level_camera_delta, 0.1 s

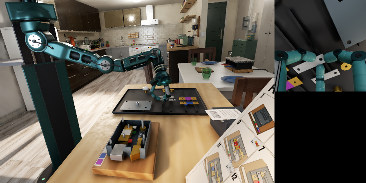R 113 331 786, 0 100 0, -35 0 94, 20, tips 0 -19 137, 15 8 136, -16 9 137. Base. Camera 1154, -2 33 95, 100 7 0

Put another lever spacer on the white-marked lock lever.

R501478500500500500485t500503498i497499498m505497497 B500500500
